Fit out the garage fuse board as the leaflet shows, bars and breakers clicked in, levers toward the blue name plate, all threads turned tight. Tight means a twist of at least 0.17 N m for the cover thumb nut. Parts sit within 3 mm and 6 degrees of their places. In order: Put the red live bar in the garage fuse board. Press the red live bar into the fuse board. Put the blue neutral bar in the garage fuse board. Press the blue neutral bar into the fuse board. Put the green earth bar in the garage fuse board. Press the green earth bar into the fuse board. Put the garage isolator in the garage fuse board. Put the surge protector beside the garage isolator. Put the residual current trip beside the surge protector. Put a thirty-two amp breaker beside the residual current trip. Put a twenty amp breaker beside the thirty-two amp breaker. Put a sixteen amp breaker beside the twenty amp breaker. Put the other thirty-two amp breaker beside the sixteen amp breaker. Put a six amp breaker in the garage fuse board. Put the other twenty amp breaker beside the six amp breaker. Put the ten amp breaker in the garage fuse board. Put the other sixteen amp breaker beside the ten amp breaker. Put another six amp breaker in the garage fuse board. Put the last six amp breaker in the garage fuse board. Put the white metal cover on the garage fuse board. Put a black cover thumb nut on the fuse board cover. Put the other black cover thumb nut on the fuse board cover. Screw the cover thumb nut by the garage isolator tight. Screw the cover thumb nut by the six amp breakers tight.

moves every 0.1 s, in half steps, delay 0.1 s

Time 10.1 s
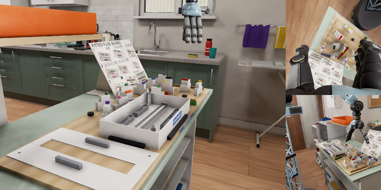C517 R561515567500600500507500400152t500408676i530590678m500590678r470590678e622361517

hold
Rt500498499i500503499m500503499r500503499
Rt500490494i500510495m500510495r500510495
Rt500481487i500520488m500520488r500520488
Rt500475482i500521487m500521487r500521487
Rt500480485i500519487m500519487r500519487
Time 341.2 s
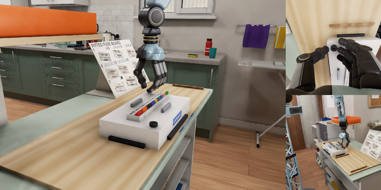C517 R509561492500600500593500464027t500474676i530523678m500524678r470524678e561389508

R502500499500426500500
R503500501498446501500e523512514
R500500500498472501500
R499500498500492500500
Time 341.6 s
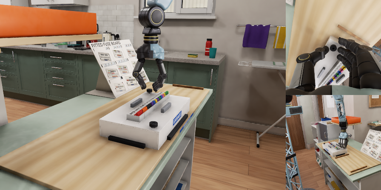C517 R509561492500600499600500509027t500474676i530523678m500524678r470524678e566393511

hold
hold
R500506500t500501501m500498500r500498500
R500512500t500504501i500496501m500495500r500495500
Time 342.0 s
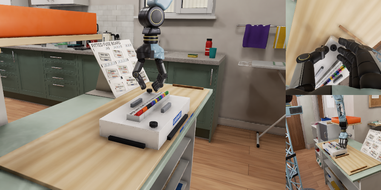C517 R509561492500600500600500510027t500474676i530523678m500524678r470524678e566393511

R500516500t500505500m500495500r500494500
R498512501500504500500t500505500i500495500
R497506499500524500500t500503498i500500499m500498499r500499499
R499504498500548500500t500505498i500499499m500496498r500499499
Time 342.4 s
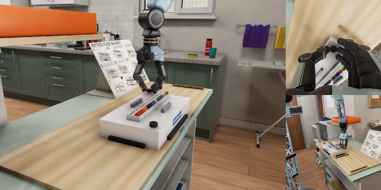C517 R509564492500600499600500508020t500478676i530519678m500522679r470518678e565394511

R499504498500570500500t500505498m500495498r500499499e468480480
R500502500500582500500t500507498i500497499m500492498r500497499
R499502498500588500500t500508498i500497499r500497499
R499502498500592500500i500497499m500491498r500497499
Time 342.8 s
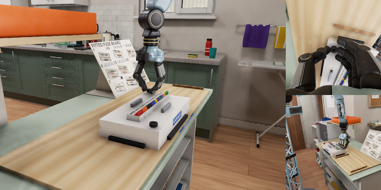C517 R509564492500600499592500460019t500479675i530518677m500522678r470517677e559391507

R500502500500592500500t500508498m500490498e480492487
R499502498500592500500t500508497
R499502498500590500500t500509497i500498500m500488497r500498500
R499502498500590500500e474490481
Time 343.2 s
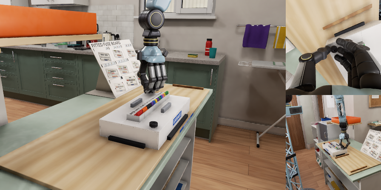C517 R509564493500600499550500414019t500480675i530516676m500522679r470515676e555389504

R499502498500592500500t500510496i500498499m500487496r500498499
R499502498500594500500t500509497m500489497r500498500e473492479
R498504497500596500500t500507497i500500501m500490497r500500501
R498504497500598500500t500506498i500501501r500501501
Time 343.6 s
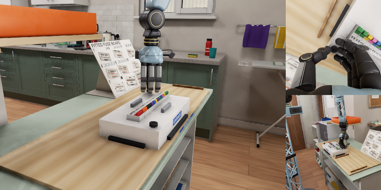C517 R510564492500600499489499401019t500481675i530514676m500522679r470512676e550386500

R498502497500602500500i500501501m500491498
R498504497499606498500t500505498i500501500r500501500
R498504497499610498500t500505499m500492498r500502500
R499504498500614500500i500502500m500491498
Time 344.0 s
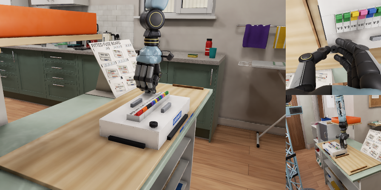C517 R510564492500600499427500432019t500479675i530515677m500521678r470514677e542383493

R498504497500618500500t500506498i500501500r500501500
R498504497500622500500t500507498
R498504497500624500500i500499500r500499500
R498504497500624500500
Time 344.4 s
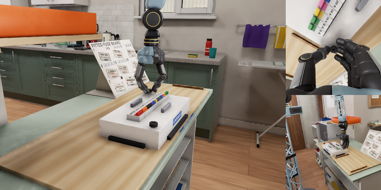C517 R510564492500600499400500507019t500479676i530516677m500521679r470515677e534381485

R496506498499622498500m500491497
R496506498500622500500
R496506498500622500500t500506498i500501500m500492498r500501500
R496506498500624500500
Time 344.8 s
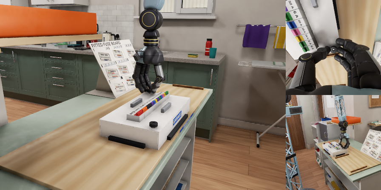C517 R509564492499600500439500579019t500479676i530515677m500521678r470514677e530381480

R494506499500624500500
R496506500500622500500m500491497
R496506500500622500500t500506498i500499500m500490497r500499500
R496506500500622500500t500507498
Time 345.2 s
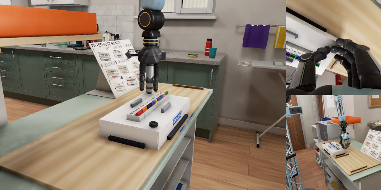C517 R509564492500600500519500598019t500480675i530516677m500522679r470515677e527381476

R498504501500624500500t500507498m500489497e485508483
R498504501500624500500
R499506503500622500500t500506499m500490498
R501506502499622498500t500505499
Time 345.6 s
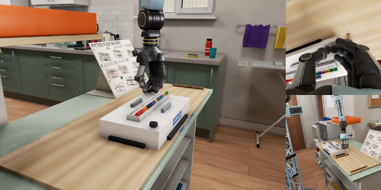C517 R509564493500600500587500550019t500480675i530515677m500522679r470514677e524382472

R500506500499622498500t500504499i500501500m500491497r500501500
R502506499499624498500t500503499e475512468
R502506499502622499500t500502500i500502501m500492498r500502501
R503506498502606499500
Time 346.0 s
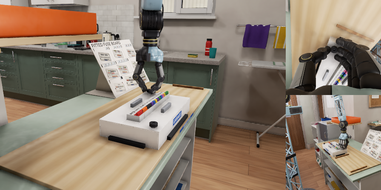C517 R509564493501600500595499468019t500480676i530516677m500522678r470515677e519383466

R501504497500582500500t500504499m500491498
R501504497500550500500t500504499m500492498
R499506498499522498500t500503499
Rt500502499m500493498
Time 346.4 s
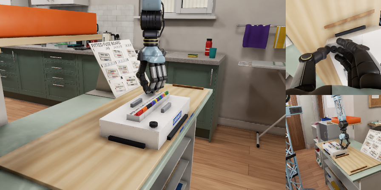C517 R510564493500600500568500427019t500479676i530517678m500522679r470516678e516384461

R498506497500500500500i500501500m500494499r500501500
hold
Rt500504499m500492498r500500499
R499502498t500503500i500499500m500495499r500499500
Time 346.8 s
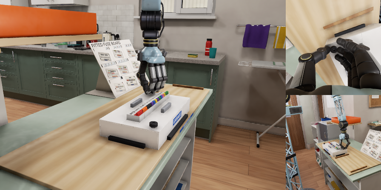C517 R510564493501600500568499427020t500479676i530518678m500522679r470517678e516384461

R500498496500498500500t500501500i500499500m500499500
R501494497500490500500t500499500i500501500m500501500r500501501
R501490497500472500500
R499486498500448500500t500499500i500502500m500501500r500502500
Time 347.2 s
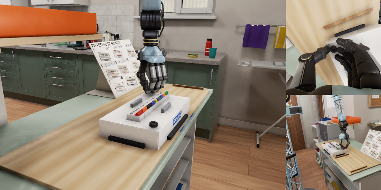C517 R510564493501600500571499430022t500477676i530518678m500522679r470516678e517382462

R499490498500416500500i500502500m500502500r500502500
R503496501498392501500t500496500i500505500m500504500r500507500
R503502501497382499500m500502499
R501500502500382500500m500500499
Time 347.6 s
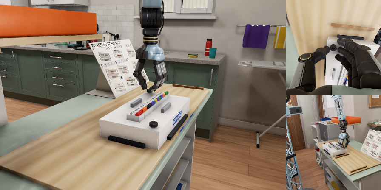C517 R510562493501600500599499484026t500475676i530522678m500525679r470521678e521380468

R499500498500382500500
R499498498498380501500
R501500502498380501500
R501500502498382501500
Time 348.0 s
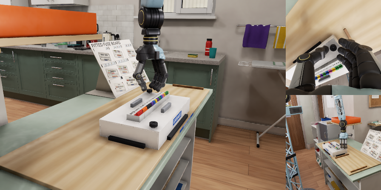C517 R510562492501600500578499562028t500473676i530524678m500525678r470524678e525379473

R502500499498382501500
R502498499498382501500e521498527
R503498501500380500500
R501498502500382500500
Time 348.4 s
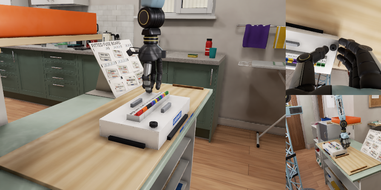C517 R510562492501600500506500600028t500473676i530524678m500525678r470524678e528379477

R500500500499382498500e520504525
R500500500497382499500
R502500503497376499500
R502498503498376501500
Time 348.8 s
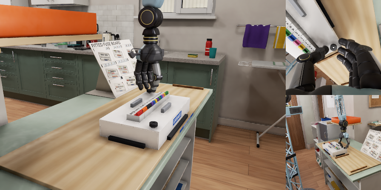C517 R510562492501600499430501572028t500473676i530524678m500525678r470524678e533379483

R501500502500380500500
R498500501500382500500
R498500501500382500500
R499498503499382498500
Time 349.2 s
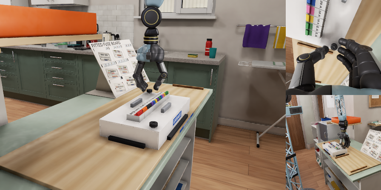C517 R510562493501600500400501496028t500473676i530524678m500525678r470524678e537380487

R499498503499384498500
R498500501500386500500
R497500499498390501500
R499500498498394501500e544516541
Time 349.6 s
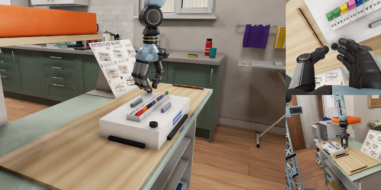C517 R510562493501600501435501424028t500473676i530524678m500525678r470524678e544382494

R498500501500400500500
R500500500500404500500
R496500498500406500500e535516530
R501500497500408500500
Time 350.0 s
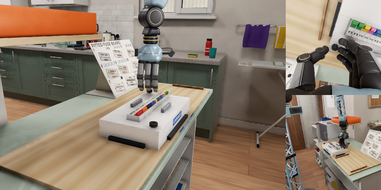C517 R509562493501600501499501400028t500473676i530524678m500525678r470524678e552385501

R501500497498410501500e542524533
R499500498497412499500
R499500498499412498500e531520523
R501500497500412500500
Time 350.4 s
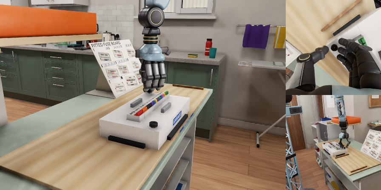C517 R509562493500600500558500419028t500473676i530524678m500525678r470524678e559389506

R500500496498412501500e516508511
R502500499500412500500e520510513
R503500501500416500500e532516520
R502500499498426501500
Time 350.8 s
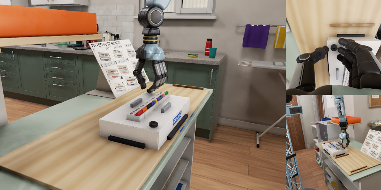C517 R509562492500600500595500468028t500473676i530524678m500525678r470524678e563391509

R502500499498442501500e519510512
R500500496500466500500
R501500497
hold
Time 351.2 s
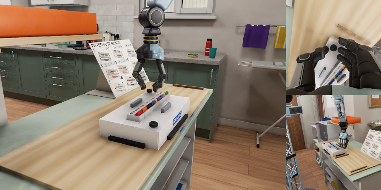C517 R509562492500600499600500502028t500473676i530524678m500525678r470524678e565392510

hold
R500506500t500502500r500499500
R497512499t500505500i500496500m500496500r500496500
R497516499t500506500r500495500
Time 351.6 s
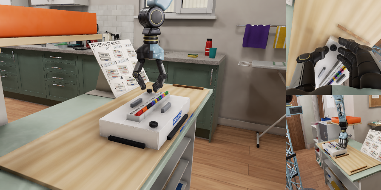C517 R509562492500600500600500501027t500474676i530524678m500524678r470523678e564393510

R500512500500504500500i500496500m500496500r500495500
R500506500500524500500t500503499i500499500m500499500r500499500
R500502500500548500500t500508497i500497499m500496499r500497499
R500502500500570500500t500514494i500495498m500493498r500494498e468482480
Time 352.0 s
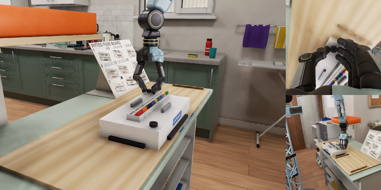C517 R509564492500600499600500491021t500478676i530520678m500522678r470519678e563394510

R500502500500584500500t500516493i500494497m500491497r500493497
R500500500500590500500t500515494i500494498m500489497r500494498
R502500499500592500500t500512496r500497499
R503500498500592500500e475490483
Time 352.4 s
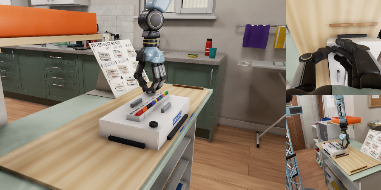C517 R509564492500600499579500438018t500482675i530513675m500523678r470512675e557390505

R502500496500592500500
R502500496500592500500t500510497i500501501m500489497r500501501
R501502497500592500500t500508498i500503502m500492498r500502501e473490479
R501502497499594498500t500506498r500503501
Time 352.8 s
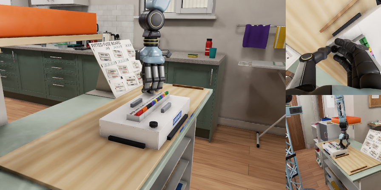C517 R509564493500600499526500403018t500481675i530513676m500523678r470512676e552387501

R500502496499596498500t500505498i500503501m500493498r500503501
R500502496500598500500t500503499i500503501m500494499r500503501
R500502496500602500500t500502499i500503501m500495499r500503501
R500502496500608500500
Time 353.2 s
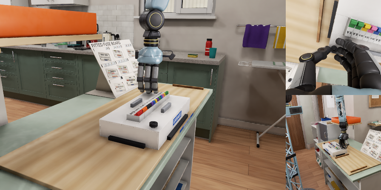C517 R510564492500600499460499408019t500480676i530516677m500523678r470515677e544384495

R500502496499614498500t500504499i500501500m500494498r500501500
R498502497499620498500t500506498i500500499r500499500
R498502497499624498500t500508497i500499499m500493498
R498502497500624500500i500498499r500498499
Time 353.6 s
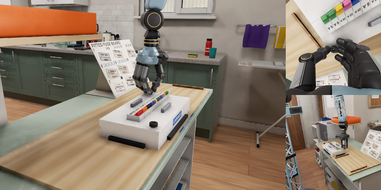C517 R510564492500600499406500465019t500479676i530517677m500522678r470516677e537382488

R497502495500622500500t500509497m500492498r500498499
R497502495500622500500t500510497i500498500
R495504496500624500500
R495504496500624500500r500499500
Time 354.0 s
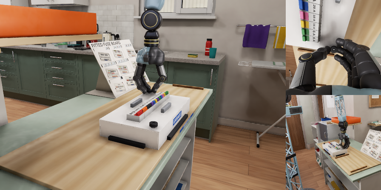C517 R510565492500600499412500548019t500480675i530515676m500522678r470514676e531382482

R493504497500624500500t500508497
R493504497500624500500t500507498
R494504499500624500500t500506498i500501500m500493498r500501500
R493504500500622500500t500505498
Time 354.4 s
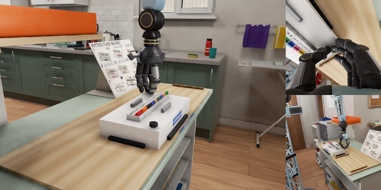C517 R509565492500600500479500598019t500481675i530515677m500523678r470513676e528382478

R494504501500622500500i500502500m500494498r500502500
R494504501500624500500t500504499m500492498
R497504502500624500500t500505498e489502486
R497504502500624500500t500507498i500499500m500490497r500499500
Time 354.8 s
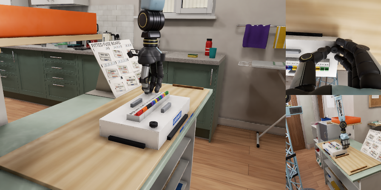C517 R509565492500600500560500580019t500481675i530516677m500523678r470515676e524382473

R499504503500626500500t500508498i500498500m500489497r500498500
R499504503500626500500t500509497i500497499
R501504502499622498500
R503504501499624498500t500507498i500499500m500491498
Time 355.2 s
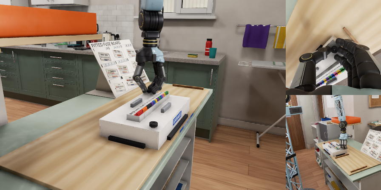C517 R509565493500600500600500507018t500482675i530514676m500523678r470514676e521383468

R503504501499624498500t500505498i500501500r500501500
R503504498500618500500t500504499i500502501m500492498
R503504498500596500500t500503499i500502501r500502501
R503504498500570500500i500502501
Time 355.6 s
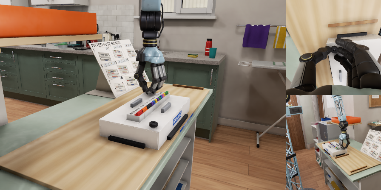C517 R509565493500600500572500431019t500481676i530515676m500523678r470514676e515384460

R502504496499538498500
hold
hold
Rt500504499
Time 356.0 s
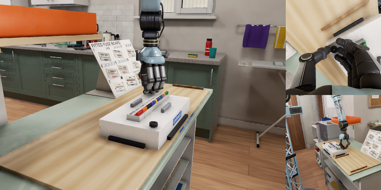C517 R509565493501600500554499416019t500480676i530516677m500522678r470515677e514385457

R501500497500498500500t500502500m500497499
R501494494500492500500t500499500m500500501
R501488494500474500500m500501500r500501500
R501486497500452500500i500501500
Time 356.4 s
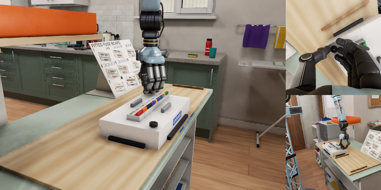C517 R510564493501600500557499418021t500478676i530516677m500523679r470515677e514384458

R502490499500420500500t500500499i500502500m500502499r500502500
R500496500498396501500t500497500i500504500m500503500r500505500
R501500502498382501500t500495500i500506501m500503500r500507501
R501500502498380501500
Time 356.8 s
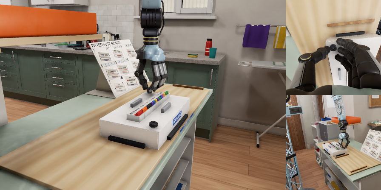C517 R509562493501600500593499463024t500477676i530519677m500525678r470519677e519381465

R502500499500378500500i500504501m500499500
R499500498500378500500r500502500
R500500500500380500500
R500498500498380501500
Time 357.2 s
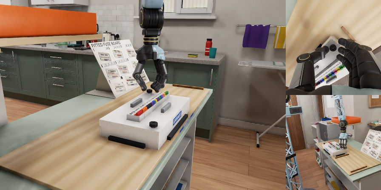C517 R509563493501600500589499546028t500474676i530523678m500525678r470523678e523380471

R503498501497380499500
R503498501498380501500
R500500500498380501500
R501500502498380501500
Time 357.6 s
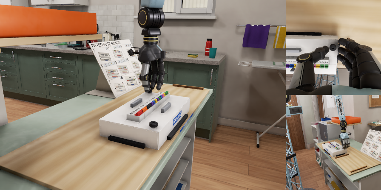C517 R510562492501600500524500597027t500474676i530524678m500524678r470524678e527380476

R501500502499378498500
R503498501500380500500e519500523
R500498500500380500500
R501498502498378501500
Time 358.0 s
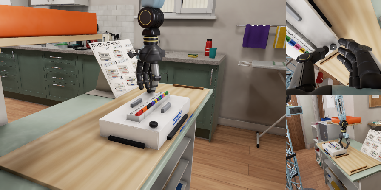C517 R510562493501600500444501583027t500474676i530524678m500524678r470524678e530379480

R499500503499378498500
R499500503499380498500
R498500501500380500500
R498500501498380501500
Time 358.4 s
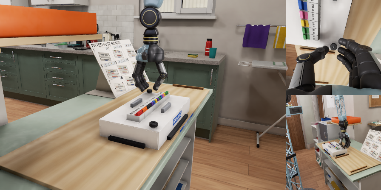C517 R510562493502600500401502511027t500474676i530524678m500524678r470524678e534380484

R498500501500380500500
R498498501500380500500
R497498499500384500500e544510544
R499500498499388498500
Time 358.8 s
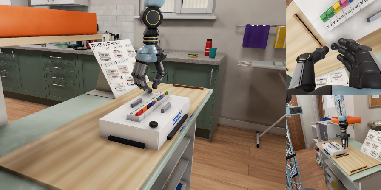C517 R509562493501600501426501433027t500474676i530524678m500524678r470524678e541381491

R500500500499394498500
R499500498498400501500
R498500497498404501500
R500500496498406501500
